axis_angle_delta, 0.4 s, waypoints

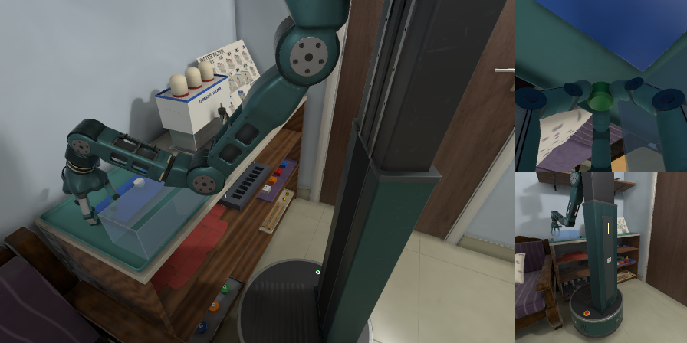R 589 46 837, -5 14 -99, -97 24 8, 21, tips 0 -19 152, 15 9 152, -17 10 152. Base. Camera 127 516 1362, 6 -79 -61, -100 -6 -2

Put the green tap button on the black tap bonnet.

position: -1.8 -4.6 0.6; rotation: 0.01 -0.11 -0.99 5.3; gripper: 0.6; thumb: 0.0 1.0 -0.5; index: -1.1 -0.6 -0.5; middle: 1.2 -0.8 -0.6
base: 0.0 0.0 0.0
